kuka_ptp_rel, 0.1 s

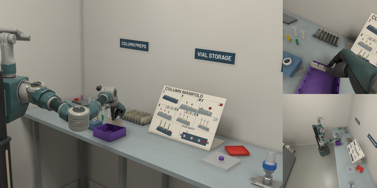R joints 108 120 -101 120 -99 58 -148, 358 -472 944, 12 26 -96, 91 -42 0, 0, tips 15 43 125, 16 55 126, 6 44 67, -10 41 60, -21 40 54. Torso joints 636. Base. Camera -1467 -1203 1633, 92 29 -27, 30 -95 3

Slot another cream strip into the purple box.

PTP_REL {A1 0.22, A2 0.09, A3 -0.81, A4 0.05, A5 -0.46, A6 -0.47, A7 0.08}
